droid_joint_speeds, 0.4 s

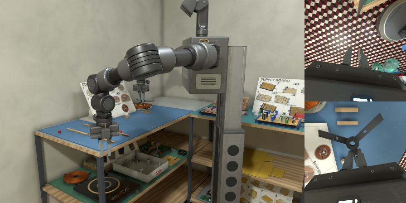R joints 97 69 -111 118 -76 -5 70, 401 -448 959, 0 -1 -100, -93 37 0, 15. L joints 89 51 -111 97 -69 -3 -115, 500 400 913, 0 0 -100, -94 -35 0, 20. Torso joints 811. Base. Camera 295 1316 1312, 1 -98 -20, -100 -1 -1

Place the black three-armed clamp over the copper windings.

[-0.01, 0.08, 0.01, -0.10, 0.02, 0.02, -0.06, 0.92, 0.00, 0.00, 0.00, 0.00, 0.00, 0.00, 0.00, 0.82, 0.000, 0.000, 0.000, 0.000]
